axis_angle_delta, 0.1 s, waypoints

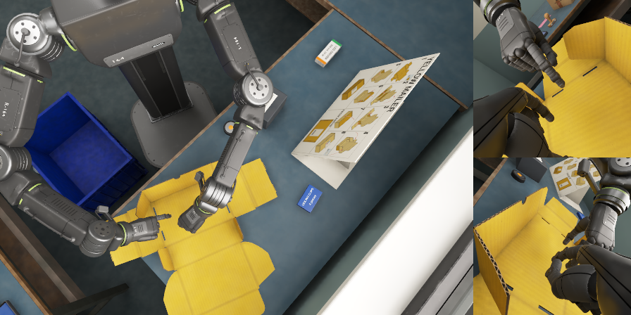R 552 -177 59, -1 2 -100, 13 99 2, 0, tips 27 66 79, 24 94 101, 4 34 53, -9 31 49, -19 31 45. L 583 -63 47, 4 -1 -100, -22 97 -2, 34, tips 15 -7 105, 13 -71 106, 5 -37 63, -8 -34 55, -18 -33 50. Base. Camera 704 26 1045, -24 11 -96, 41 91 1

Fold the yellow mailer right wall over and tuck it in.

right position: 0.1 0.5 0.1; rotation: 0.42 -0.89 -0.19 0.4; thumb: 0.0 0.0 0.0; index: 0.0 0.0 0.0; middle: 0.0 0.0 0.0; ring: 0.0 0.0 0.0; little: 0.0 0.0 0.0
left position: 1.3 5.4 5.3; rotation: -0.20 -0.76 -0.62 5.2; gripper: 3.3; thumb: -0.1 0.0 -0.1; index: 0.0 0.0 -0.1; middle: 0.0 0.0 0.0; ring: -0.1 0.0 0.0; little: 0.1 0.1 -0.1
base: 0.0 0.0 0.0
